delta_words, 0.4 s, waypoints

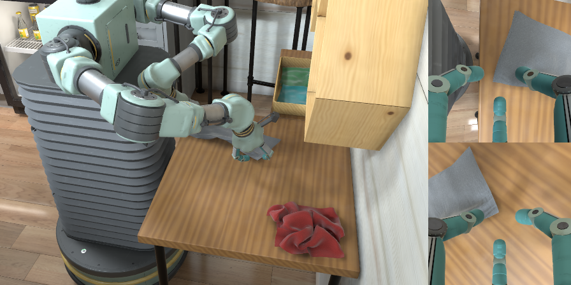R 123 784 958, 30 87 40, -5 43 -90, 45, tips 0 -31 147, 27 16 146, -27 15 147. L -90 785 1115, 30 87 40, 85 -43 30, 46, tips 0 31 147, 27 -16 147, -27 -15 147. Base. Camera 846, 0 62 79, 100 0 0

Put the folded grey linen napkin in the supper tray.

R left 4 up 2 near 4 tipnear 1 cw 3 tipleft 1 open 4t500497500i503501500m497502500 L right 6 up 2 away 6 tipnear 1 cw 3 tipleft 1 open 3t500503500i502498500m498498500 B500500500
